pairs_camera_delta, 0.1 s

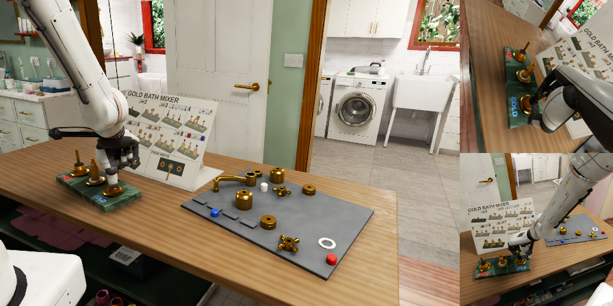R -335 88 883, 0 92 40, -27 -38 88, 7, tips 24 46 155, 25 85 157, 9 64 90, -14 61 80, -31 59 73. Base. Camera 464, 2 -93 -36

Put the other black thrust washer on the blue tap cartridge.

position x=+0 y=-2 z=-1 grip=+2 thumb thumb_x=+0 thumb_y=-2 thumb_z=+0 index index_x=+0 index_y=+1 index_z=+0 middle middle_x=+0 middle_y=+0 middle_z=+0 ring ring_x=-1 ring_y=+0 ring_z=+0 little little_x=+1 little_y=+0 little_z=+0 | base forward=+0 left=+0 turn_left=+0.0
